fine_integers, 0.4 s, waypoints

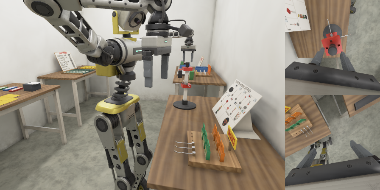R 348 -319 1166, 0 0 -100, 0 -100 0, 110. L 221 623 1115, 0 0 -100, -100 -1 0, 51. Base. Camera 541 -782 1277, -44 84 -31, 89 46 -1
34807,-31914,116559,31409,-13,9,11000,22128,62256,111513,-22314,22079,-31,5140,0,0,0

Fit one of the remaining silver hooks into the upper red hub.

34804,-31923,116547,31411,-12,8,11000,23356,58039,112495,-23643,20761,-183,5140,-10,1,2
